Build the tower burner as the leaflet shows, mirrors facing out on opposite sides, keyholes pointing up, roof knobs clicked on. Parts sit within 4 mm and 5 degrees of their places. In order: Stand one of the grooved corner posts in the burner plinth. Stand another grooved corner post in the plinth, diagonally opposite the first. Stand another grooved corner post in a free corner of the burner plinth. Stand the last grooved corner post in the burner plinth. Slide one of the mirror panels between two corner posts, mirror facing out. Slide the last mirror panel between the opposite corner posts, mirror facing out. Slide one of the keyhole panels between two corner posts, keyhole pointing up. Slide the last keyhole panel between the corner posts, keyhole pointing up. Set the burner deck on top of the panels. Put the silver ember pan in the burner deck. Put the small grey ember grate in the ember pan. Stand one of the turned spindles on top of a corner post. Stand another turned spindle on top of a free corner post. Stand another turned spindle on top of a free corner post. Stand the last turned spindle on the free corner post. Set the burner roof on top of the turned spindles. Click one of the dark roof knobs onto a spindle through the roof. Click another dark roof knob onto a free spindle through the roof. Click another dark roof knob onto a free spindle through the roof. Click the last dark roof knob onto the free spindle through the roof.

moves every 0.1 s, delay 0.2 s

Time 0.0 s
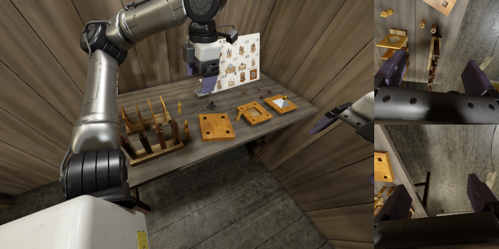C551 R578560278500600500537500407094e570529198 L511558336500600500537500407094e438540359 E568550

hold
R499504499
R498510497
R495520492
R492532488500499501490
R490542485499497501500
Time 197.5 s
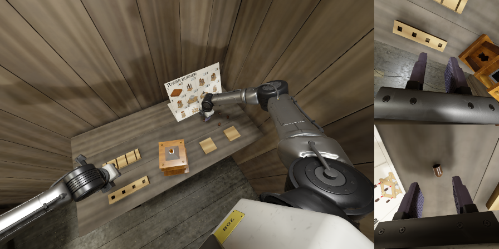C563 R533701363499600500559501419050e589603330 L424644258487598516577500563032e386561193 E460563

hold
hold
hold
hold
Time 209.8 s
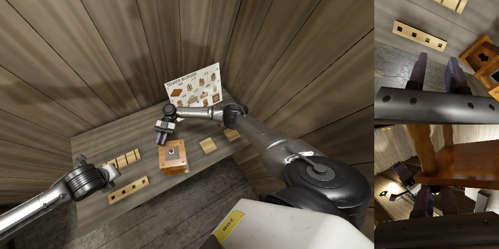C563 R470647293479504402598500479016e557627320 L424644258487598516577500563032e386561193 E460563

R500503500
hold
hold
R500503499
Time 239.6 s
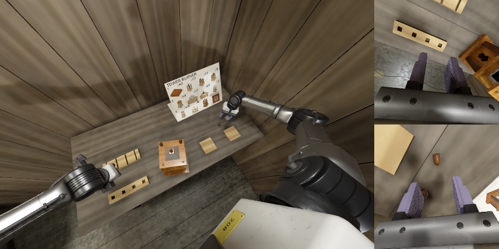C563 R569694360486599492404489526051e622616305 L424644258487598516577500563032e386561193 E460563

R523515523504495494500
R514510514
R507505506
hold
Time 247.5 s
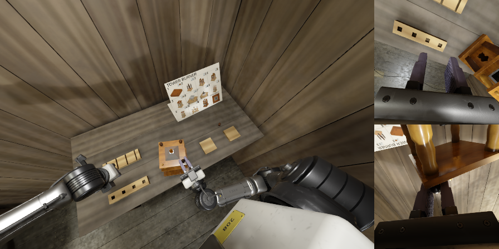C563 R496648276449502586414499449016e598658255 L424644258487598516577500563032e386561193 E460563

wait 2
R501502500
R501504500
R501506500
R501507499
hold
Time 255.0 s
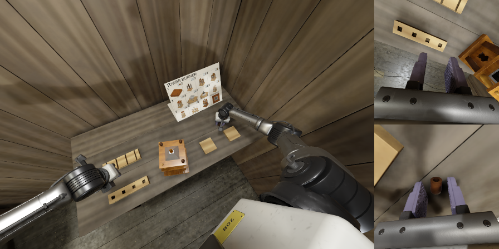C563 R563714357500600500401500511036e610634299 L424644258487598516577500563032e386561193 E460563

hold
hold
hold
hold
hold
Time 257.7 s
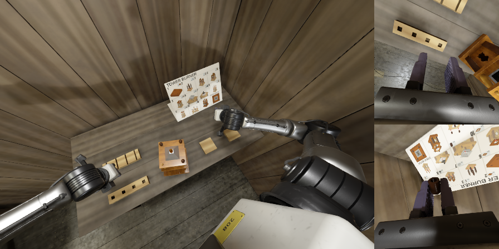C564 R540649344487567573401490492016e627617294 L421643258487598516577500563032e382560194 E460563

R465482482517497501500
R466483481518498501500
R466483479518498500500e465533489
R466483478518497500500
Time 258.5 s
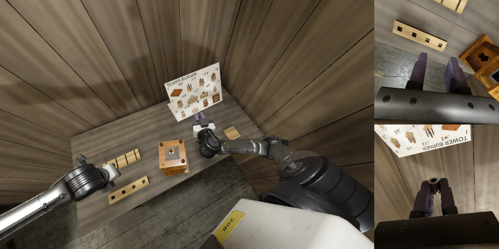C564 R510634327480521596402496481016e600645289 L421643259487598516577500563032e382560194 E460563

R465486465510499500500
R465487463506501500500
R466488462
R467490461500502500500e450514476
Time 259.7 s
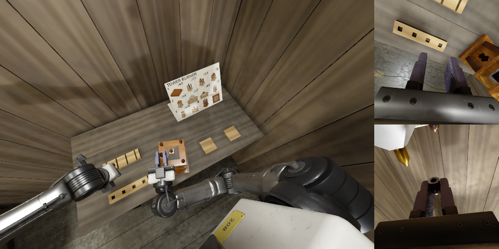C564 R471631279485502599401500485016e550663254 L421643259486598516577500563032e382560194 E460563

R500520493
R501510499
hold
R500500500
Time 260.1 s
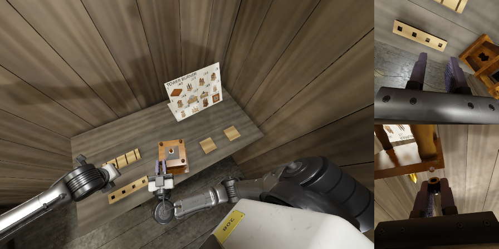C564 R470642274487503599401500487016e552663245 L421643259487598516577500563032e382560194 E460563

hold
hold
hold
R500501500
R499503500
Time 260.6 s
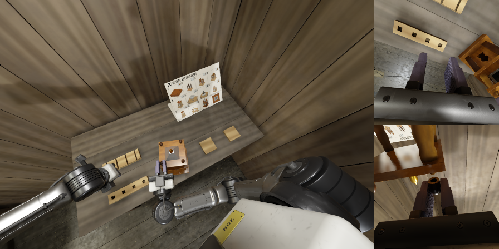C564 R470642274487503599401500487016e553663245 L421643258487598516577500563032e382560194 E460563

R499505500
R499505500
R500504499
R500503500
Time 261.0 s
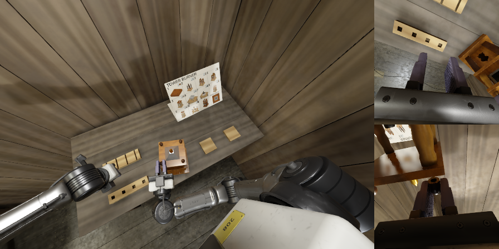C564 R470644274487503599401500487016e553663245 L421643258487598516577500563032e382560194 E460563

R500503500
R500503500
R500503500
R500504500
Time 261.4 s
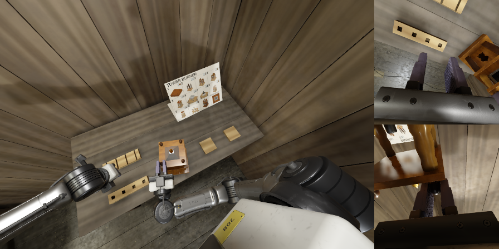C564 R469645274487503599401500487016e553663245 L421643258487598516577500563032e382560194 E460563

R500504500
R500504500
R500503500
hold
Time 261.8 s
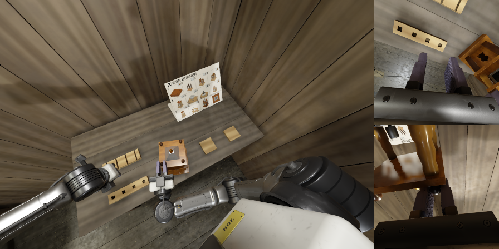C564 R469647274487503599401500487016e553663245 L421643258487598516577500563032e382560194 E460563

hold
R500503500
R500504500
R500506500
R501507500
hold
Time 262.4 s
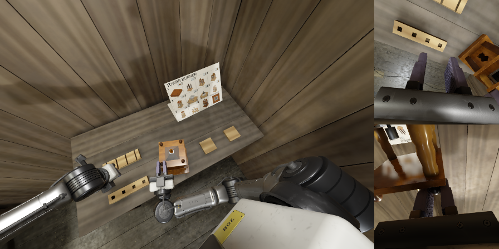C563 R473648273487502599401499487016e557664245 L424644258487598516577500563032e386561193 E460563

hold
R500504499
R500501499
hold
R500501500
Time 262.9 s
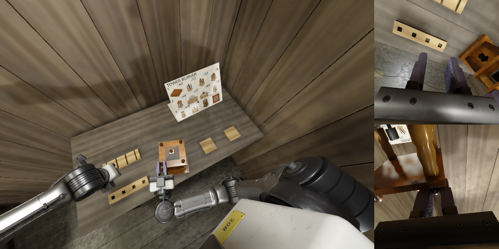C564 R469647274487502599401500487016e554663245 L421643259487598516577500563032e382560194 E460563

hold
hold
R500501499500500500515
hold
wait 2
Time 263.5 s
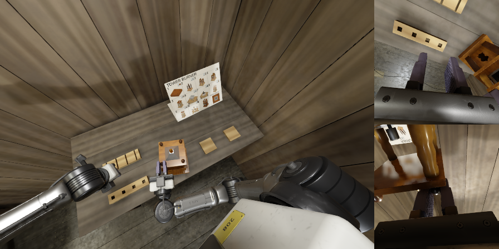C564 R469647274487502599401500487016e554663245 L421643259487598516577500563032e382560194 E460563

hold
hold
hold
hold
R501496495 L500500500500500500540
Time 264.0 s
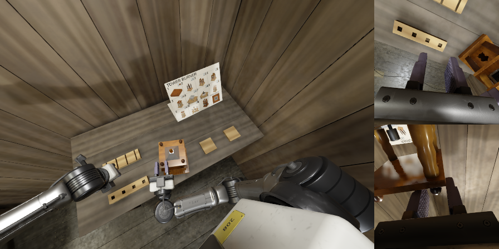C564 R469647274487503599401500487031e554663245 L421643258487598516577500563032e382560194 E460563

R501493488500500500520 L500500500500500500540
R499492476499502500500 L500500500500500500540
R497493469499504500500 L500500500500500500540
R497495477e488498489 L500500499500500500540
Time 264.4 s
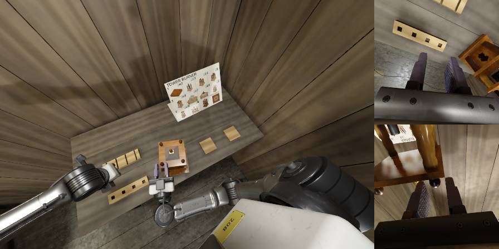C564 R470645270487503599401500487031e553663243 L421643258487598516577500563032e382560194 E460563

Re490500513 L500500500500500500540
Re490500528 L500500502500500500540
Re489498531 L500500501500500500534
R498501494499502500540e487497517
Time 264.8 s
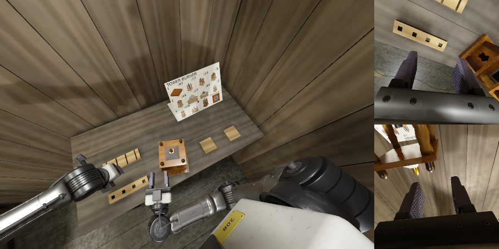C564 R469644262490504599400500490050e549662240 L421643259487598516577500563065e382560194 E460563

R493502476499505500540e481496485
R489501464498507500535e475494473
R492500474499505500500e481495484
R498500493500502500500e493498497
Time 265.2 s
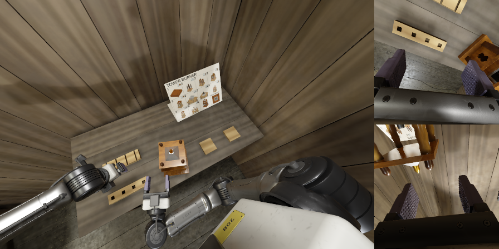C563 R470645255495504600400500495073e546663244 L424644258487598516577500563094e386561193 E460563

hold
R501500501
hold
hold
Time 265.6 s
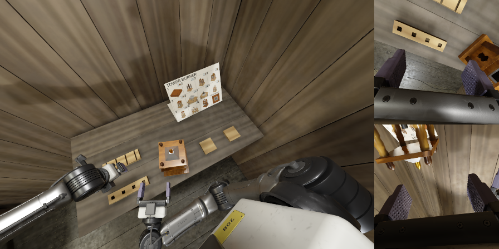C563 R469645251498505600400500498094e541661241 L424644258487598516577500563094e386561193 E460563

hold
hold
hold
L501500501
hold
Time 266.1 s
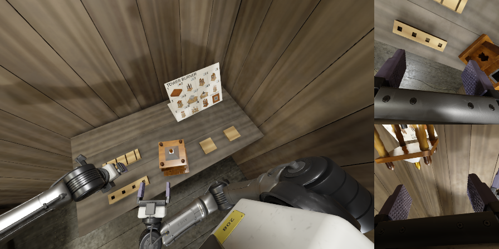C563 R469645252498505600400500498094e541661241 L424644258487598516577500563094e386561193 E460563

hold
hold
L500499500
R500495500e500495499 L500495500e500495499
R500488500e500488499 L500488500e500488499
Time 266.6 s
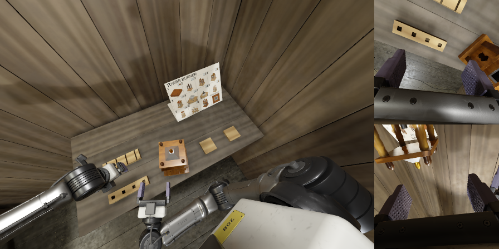C563 R469645252498505600400500498094e541661241 L425644258487598516577500563094e386561194 E460563

R500481500e500481500 L499481500e500481499
R500476500e499478500 L499476500e500477499
R500473500e498478500 L500473500e500475498
R500476500e499479499 L500476500e500477499
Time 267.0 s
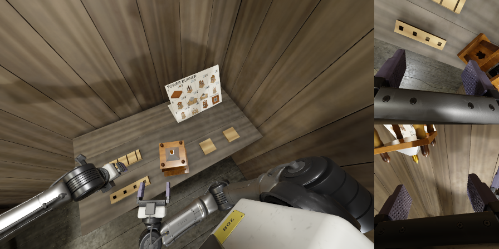C563 R469640255498505600400500498094e541659244 L424640262487598516578500563094e385558197 E460563

R500479500e500479500 L500480500e500479500
R500479500e500479500 L501480500e500480500
R500480500e500479500 L501480500e500480500
R500480500e500479500 L500480500e500479500
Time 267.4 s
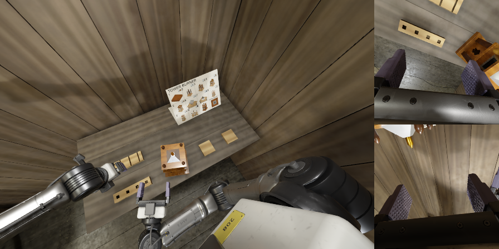C563 R469636255498505600400500498094e541655244 L425635262487598516577500563094e386554197 E460563

R500480500e500479500 L500480500e500479500
R500479500e500479500 L500479500e500479500
R500482500e500479500 L500482500e500481500
R500488500e501481500 L500488500e500485501
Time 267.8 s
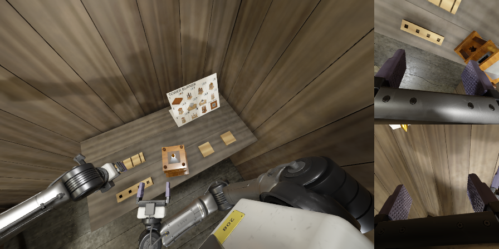C563 R463641254499505600400500499094e534660242 L418640261487598516578500563094e379559196 E460563

R500495500 L500495500e500494501
Le500498500
hold
hold
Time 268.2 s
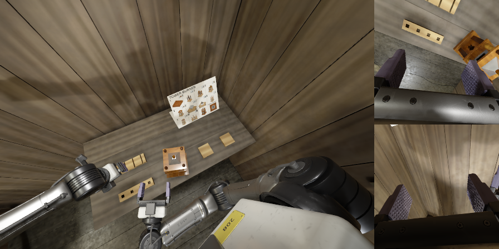C563 R467644254497505600400500497094e539660243 L422643260487598516577500564094e384560195 E460563

hold
hold
hold
hold
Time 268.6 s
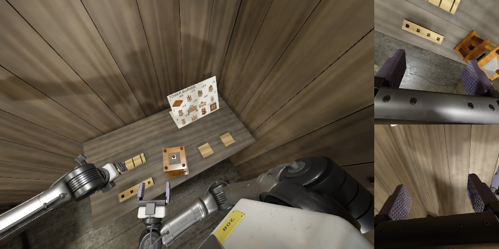C563 R466642255498505600400500498094e539658244 L422641261487598516577500563094e383558197 E460563

hold
hold
hold
hold
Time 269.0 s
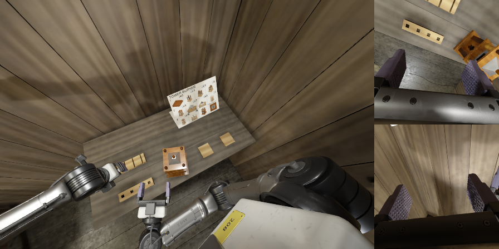C563 R466642255498505600400500498094e539658244 L422641261487598516577500563094e383558197 E460563

done
